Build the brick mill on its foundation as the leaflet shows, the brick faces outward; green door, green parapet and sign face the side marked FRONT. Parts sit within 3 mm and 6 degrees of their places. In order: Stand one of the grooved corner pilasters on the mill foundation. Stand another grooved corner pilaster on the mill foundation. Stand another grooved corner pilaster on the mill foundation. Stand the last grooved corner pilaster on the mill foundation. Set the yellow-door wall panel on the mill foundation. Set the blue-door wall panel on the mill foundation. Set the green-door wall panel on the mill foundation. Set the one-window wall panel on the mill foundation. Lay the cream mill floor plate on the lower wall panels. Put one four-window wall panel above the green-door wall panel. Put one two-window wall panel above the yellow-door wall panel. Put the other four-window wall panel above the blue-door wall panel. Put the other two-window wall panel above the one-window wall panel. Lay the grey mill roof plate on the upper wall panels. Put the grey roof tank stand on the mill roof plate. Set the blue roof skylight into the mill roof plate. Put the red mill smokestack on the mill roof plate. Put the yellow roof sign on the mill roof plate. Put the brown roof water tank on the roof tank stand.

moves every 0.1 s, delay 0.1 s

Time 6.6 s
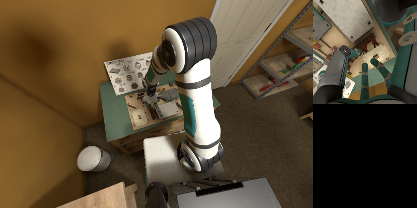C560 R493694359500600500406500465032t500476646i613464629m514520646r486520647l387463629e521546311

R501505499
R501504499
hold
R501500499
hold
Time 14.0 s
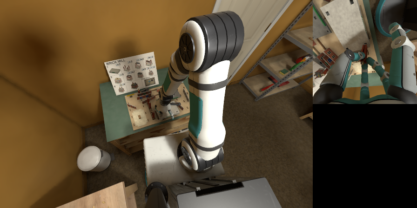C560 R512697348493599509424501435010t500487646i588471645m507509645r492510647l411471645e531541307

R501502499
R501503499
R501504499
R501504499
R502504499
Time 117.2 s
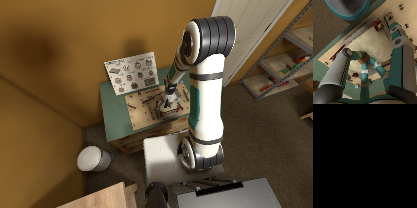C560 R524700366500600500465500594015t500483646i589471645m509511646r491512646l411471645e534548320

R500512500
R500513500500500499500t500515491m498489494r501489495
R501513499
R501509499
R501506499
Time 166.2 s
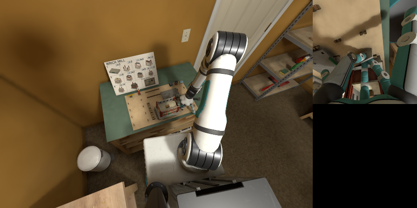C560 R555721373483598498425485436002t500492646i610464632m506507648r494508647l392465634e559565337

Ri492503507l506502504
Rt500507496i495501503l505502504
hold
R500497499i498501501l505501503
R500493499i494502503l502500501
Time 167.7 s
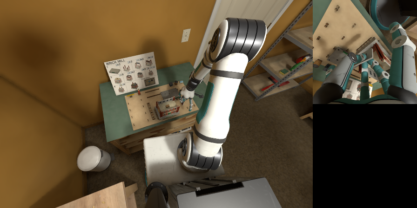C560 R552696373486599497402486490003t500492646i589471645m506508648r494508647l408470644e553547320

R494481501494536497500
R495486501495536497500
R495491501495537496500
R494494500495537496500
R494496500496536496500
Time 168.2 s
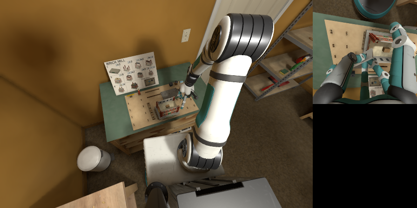C560 R549688374490599495416495554003t500492646i589471645m506508648r494508647l410471645e549544316

R495497500496536497500
R495497500497536497500
R495497501497537496500
R495497501497537496500
R495497500497537496500
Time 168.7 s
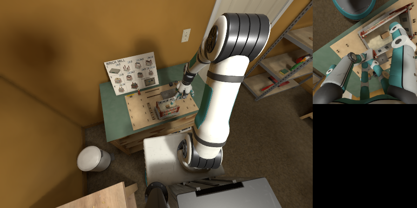C560 R546686375494600494468504595003t500492646i589471645m506508648r494508647l410471645e547544315

R495497500498536496500
R495497501498536495500
R495497501498537495500
R494497500499537496500m494494496r506493495
R495497500499537496500
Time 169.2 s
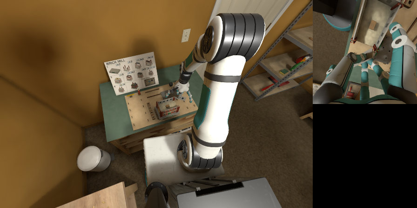C560 R543685375498600493535507593003t500492646i589471645m506508648r494508647l410471645e545544315

R495497500499536495500
R495498500499535495500
R495499500500534496500
R496501500500530496500
R497504500500523497500
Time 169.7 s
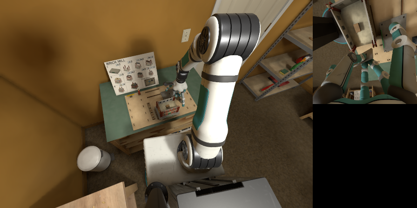C560 R540685376502600492585503553003t500492646i589471645m506508648r494508647l410471645e543544316

R498506500500515498500
R500506500500508499500
R501504499
R501502499501501500500
hold
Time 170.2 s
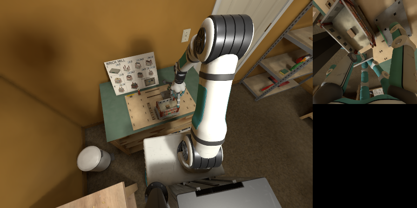C560 R539688376503600491593500536003t500492646i589471645m506508648r494508647l410471645e542545318

hold
hold
hold
R501500499499500499500
R501501499499500498500
R500502500499501497500
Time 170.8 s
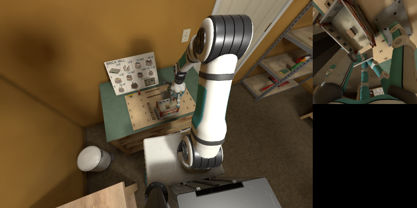C560 R539688376505600491594499535003t500492646i589471645m506508648r494508647l410471645e542546318

R500502500499501497500
R500502499499500498500
R500501499499500499500
R501501499
R501502500t501508496r507493495
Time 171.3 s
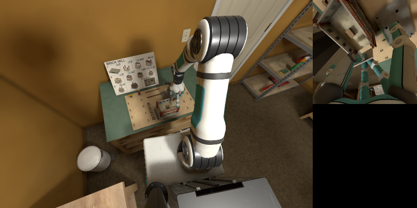C560 R539689376508599489594496534003t500492646i589471645m506508648r494508647l410471645e541547320

R501504499
R501504499
R501504499
R501504499
R501505499
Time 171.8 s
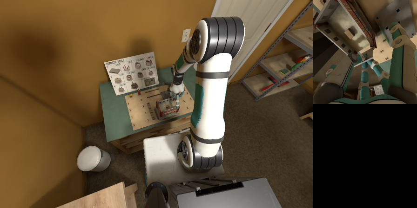C560 R539692376508599489594496534003t500493646i589471645m506508648r494509647l410471645e540548322

R501505499
R501504499
R501503499
R501503499
hold
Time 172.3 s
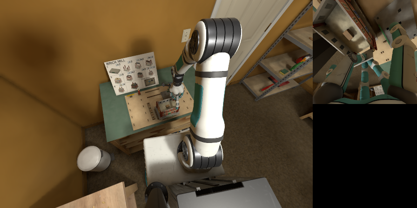C560 R539694376508599489594496534003t500493646i589471645m506508648r494509647l410471645e540550323

Rt501507496m494494496r507492494
hold
Rt501507496
Rt501507495m493494495
R500501499t501507495
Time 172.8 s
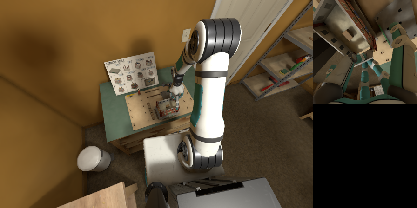C560 R539695376508599489594496534003t500493646i589471645m506508648r494508647l410471645e540550323

R500503499t501507495r507493494
R501506499t501507496m494495496
R501509499500501500500t501507496m494492494r506493495
R501512499
R501512499
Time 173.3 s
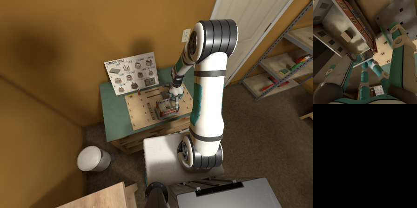C560 R539699376508599489594496534003t500492646i589471645m506508648r494508647l410471645e540552326

R501510499
R500507499t501507496m493493495
R500504499
hold
R501500499t501507496m492492494
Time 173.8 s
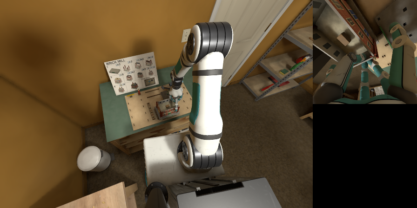C560 R539702376508599489594496534003t500492646i589471645m506508648r494508647l410471645e540554328

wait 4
R501500499
hold
hold
Rt501503498m496496497r503497498
R501499499t500501500m500499500r500499500
Rt500499500m500501500r500501500
Rm500501500r500501500
Rt500499499m500501499r499501499
Rm501501499
R501498499t500495500i502500499m503504500r497503500l498500499
R501496499t500491500i511496494m504506499r496506500l489496494
R501493499t500489501i516495491m505508499r495508500l484495490
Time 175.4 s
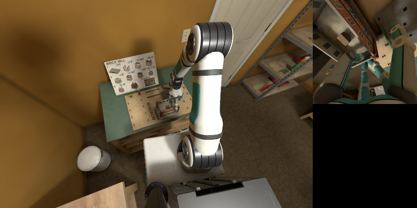C560 R539702376508599489594496534011t500488646i590471644m509511648r491511647l409470644e540554328

R501489499t500488501i513496492m506509499r494509500l485495490
R501486499t500489501i512496491m507509500r493510500l488496491
R501485499t500489500i509497493m507510500r493510500
R501485500t500489500i507498494m507510500r493510500l495498496
R501485500500499500500t500489500m507510500r493510500l497499497
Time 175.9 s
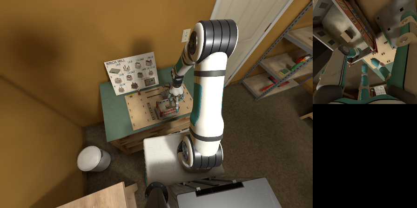C560 R539696376508599489594496534044t500470647i610464631m517524646r482524646l390464631e540550324

R500487502500496500500t500489500m507510500r493510500
R500489505500492501500t500489500m507509500r493510500l499500499
R500493508499488502500t500489500m507509500r493510500
R501496510500485503500t500489500m507509500r493509500
R500499512500483503500t500489500m507510500r493509500
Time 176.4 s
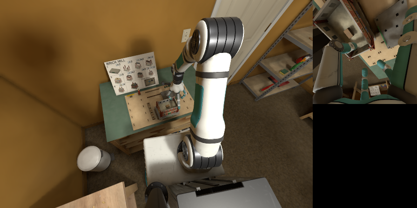C560 R539691379507599490589498546079t500452647i612464629m528538647r472539647l387463629e541549322

R500499512500482502500t500489500m507510500r493509500
R500499513500482502500t500489500m507510500r493510500
R500499513501482503500t500489500m507509500r493510500
R500500512501482503500t500489500m507509500r493510500
R500500512500482502500t500489500m507509500r493509500
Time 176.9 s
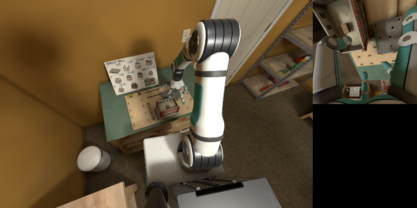C560 R538691386506600492569502573115t500435647i612464629m538552647r461553647l387463629e541551325

R499499513500482502500t500488500m506510500r493509500
R499499513501482503500m505507500r496506500
R500499512501482503500
R500500512501481502500t500499500
R500500513501481502500
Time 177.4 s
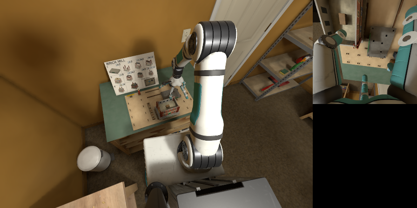C560 R537691393504600494540504591141t500421647i612464629m546563647r454563647l387463629e541554328

R499499513501482502500
R500499512501482502500
R500500512501482501500
R500500512501482501500
R499500512501482502500
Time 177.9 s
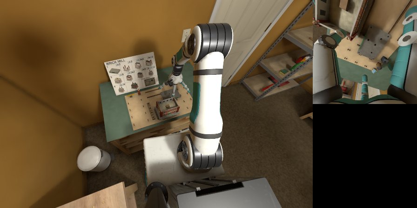C560 R536691400503600497507503600141t500421647i612464629m546563647r454563647l387463629e541556331

R500503512502483502500
R500506511502484501500
R500511509501487501500
R500516506501489501500
R501519505501492501500
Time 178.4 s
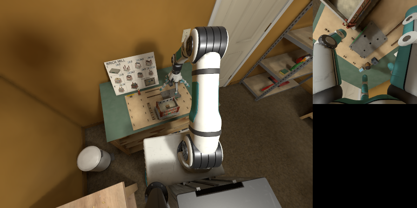C560 R535695406501600499478501598141t500421647i612464629m546563647r454563647l387463629e541561335

R501521503501495500500
R500522502501496500500
R500521503501496500500
R500521502500496500500
R501520502500496501500
